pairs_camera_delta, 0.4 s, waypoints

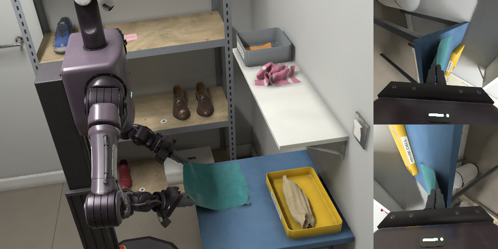R 12 284 1598, 78 12 61, -47 76 45, 2. L -7 152 1794, 86 51 5, 48 -76 -44, 2. Base. Camera 1207, -9 -82 -57

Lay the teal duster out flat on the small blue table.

R: position x=+16 y=-74 z=-46 rotation rx=-3.0 ry=-15.7 rz=+22.8 grip=-2 | L: position x=+14 y=-66 z=-46 rotation rx=-3.6 ry=-15.3 rz=+23.1 grip=-2
